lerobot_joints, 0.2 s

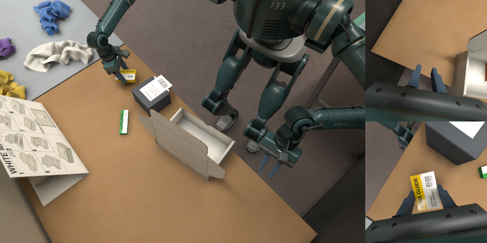R joints 77 60 -87 74 100 -87 -115, 481 -389 50, -15 21 -97, 79 61 1, 55. L joints 59 66 -56 115 60 -79 47, 501 320 135, 48 3 -88, 4 -100 -1, 26. Torso joints 362. Base. Camera 856 346 1001, -33 -35 -88, -65 76 -7
{"right_j1.pos": 77.4, "right_j2.pos": 59.5, "right_j3.pos": -86.8, "right_j4.pos": 73.7, "right_j5.pos": 99.9, "right_j6.pos": -86.6, "right_j7.pos": -114.9, "right_grip.pos": 50, "left_j1.pos": 58.6, "left_j2.pos": 66.4, "left_j3.pos": -56.3, "left_j4.pos": 114.9, "left_j5.pos": 59.8, "left_j6.pos": -79.5, "left_j7.pos": 46.8, "left_grip.pos": 24, "t1.pos": 361.7, "forward.pos": 0.0, "left.pos": 0.0, "turn_left.pos": 0.0}

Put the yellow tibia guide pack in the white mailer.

{"right_j1.pos": 80.3, "right_j2.pos": 60.1, "right_j3.pos": -85.2, "right_j4.pos": 74.4, "right_j5.pos": 100.2, "right_j6.pos": -90.9, "right_j7.pos": -114.0, "right_grip.pos": 47, "left_j1.pos": 58.6, "left_j2.pos": 66.4, "left_j3.pos": -56.3, "left_j4.pos": 114.9, "left_j5.pos": 59.8, "left_j6.pos": -79.5, "left_j7.pos": 46.8, "left_grip.pos": 24, "t1.pos": 361.7, "forward.pos": -0.1, "left.pos": -0.1, "turn_left.pos": 0.0}
